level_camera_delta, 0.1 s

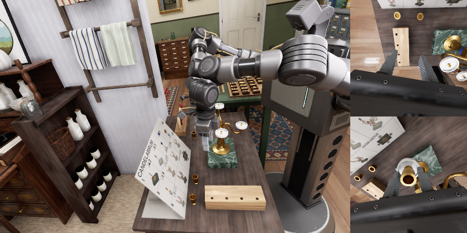R 44 549 823, 3 100 -1, 48 -1 88, 38. L 54 471 563, 0 100 1, 37 -2 93, 49. Base. Camera 780, -8 51 85, 99 15 0

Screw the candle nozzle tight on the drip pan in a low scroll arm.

R501499499498436500500 L500500500 B500500500
